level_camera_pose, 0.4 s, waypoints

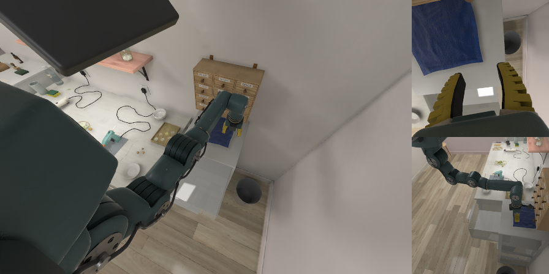R 141 609 465, 4 99 13, 96 0 -29, 60. Base. Head 113 54. Camera 1640, 0 81 58, 100 0 0
R535652366504599513596500471060 B500500500 E500500

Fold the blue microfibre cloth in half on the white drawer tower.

R535669366504599513596500471060
